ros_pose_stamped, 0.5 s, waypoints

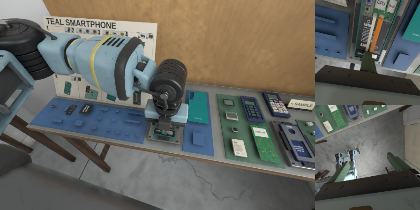R 285 -408 286, 0 0 -100, 0 -100 0, 110. L 429 58 30, 1 0 -100, 10 -99 0, 0. Base. Head 16 50. Camera 213 21 417, 62 18 -77, 28 -96 0
right_pose: {position: {x: 0.2854, y: -0.4082, z: 0.2859}, orientation: {x: 1.000, y: 0.000, z: 0.001, w: 0.000}}
right_gripper: {position: 0.1100}
left_pose: {position: {x: 0.4287, y: 0.0580, z: 0.0304}, orientation: {x: -0.999, y: -0.052, z: -0.005, w: 0.002}}
left_gripper: {position: 0.0000}
base: {forward: 0.0000, left: 0.0000, turn_left: 0.000}
head: {pan: 0.279, tilt: 0.872}

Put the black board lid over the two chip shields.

right_pose: {position: {x: 0.2862, y: -0.4083, z: 0.2858}, orientation: {x: 1.000, y: 0.000, z: 0.000, w: 0.000}}
left_pose: {position: {x: 0.4307, y: 0.1024, z: 0.0456}, orientation: {x: -0.988, y: -0.156, z: -0.004, w: 0.003}}
left_gripper: {position: 0.0387}
base: {forward: -0.0004, left: 0.0001, turn_left: -0.001}
